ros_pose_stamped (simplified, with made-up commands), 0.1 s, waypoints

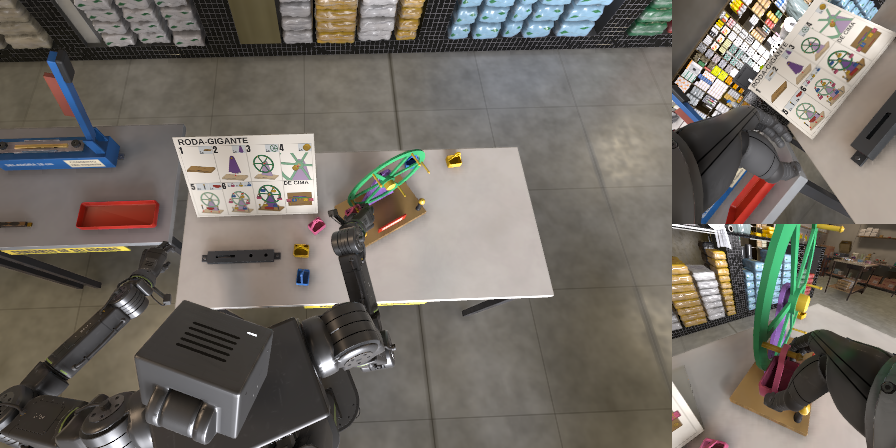R 417 -391 172, 54 8 -84, 15 -99 0, 47, tips 12 10 105, 20 69 105, 5 69 105, -8 35 47, -18 35 43. L 497 179 161, 37 -10 -93, -78 51 -36, 28, tips 13 -19 104, 20 -59 105, 5 -60 105, -8 -34 55, -18 -32 50. Base. Camera 33 -164 1228, 33 -14 -93, -38 -93 1
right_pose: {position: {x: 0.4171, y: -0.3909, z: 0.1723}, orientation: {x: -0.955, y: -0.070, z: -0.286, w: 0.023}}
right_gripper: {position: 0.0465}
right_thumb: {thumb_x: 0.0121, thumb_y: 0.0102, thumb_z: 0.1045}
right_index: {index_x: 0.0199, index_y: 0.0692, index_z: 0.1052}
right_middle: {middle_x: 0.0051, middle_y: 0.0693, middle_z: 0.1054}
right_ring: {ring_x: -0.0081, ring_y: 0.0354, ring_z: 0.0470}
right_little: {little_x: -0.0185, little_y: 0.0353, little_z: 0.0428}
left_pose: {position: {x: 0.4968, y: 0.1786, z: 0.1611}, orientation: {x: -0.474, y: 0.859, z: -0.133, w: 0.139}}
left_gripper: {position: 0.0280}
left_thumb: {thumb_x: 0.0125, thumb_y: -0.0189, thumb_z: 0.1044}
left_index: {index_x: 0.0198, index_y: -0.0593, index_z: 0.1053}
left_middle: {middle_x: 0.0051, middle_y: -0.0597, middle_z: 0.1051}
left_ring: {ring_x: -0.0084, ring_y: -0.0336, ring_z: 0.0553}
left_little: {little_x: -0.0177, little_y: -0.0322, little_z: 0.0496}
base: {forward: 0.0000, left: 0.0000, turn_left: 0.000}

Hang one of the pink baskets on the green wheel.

right_pose: {position: {x: 0.4165, y: -0.3893, z: 0.1679}, orientation: {x: -0.954, y: -0.073, z: -0.289, w: 0.022}}
right_gripper: {position: 0.0321}
right_thumb: {thumb_x: 0.0133, thumb_y: 0.0226, thumb_z: 0.1035}
right_index: {index_x: 0.0179, index_y: 0.0622, index_z: 0.1052}
right_middle: {middle_x: 0.0056, middle_y: 0.0624, middle_z: 0.1043}
right_ring: {ring_x: -0.0091, ring_y: 0.0364, ring_z: 0.0470}
right_little: {little_x: -0.0180, little_y: 0.0344, little_z: 0.0437}
left_pose: {position: {x: 0.4963, y: 0.1779, z: 0.1616}, orientation: {x: -0.474, y: 0.859, z: -0.132, w: 0.140}}
left_gripper: {position: 0.0271}
left_thumb: {thumb_x: 0.0126, thumb_y: -0.0188, thumb_z: 0.1044}
left_index: {index_x: 0.0197, index_y: -0.0589, index_z: 0.1053}
left_ring: {ring_x: -0.0085, ring_y: -0.0333, ring_z: 0.0545}
left_little: {little_x: -0.0182, little_y: -0.0324, little_z: 0.0493}
base: {forward: 0.0001, left: 0.0002, turn_left: 0.000}
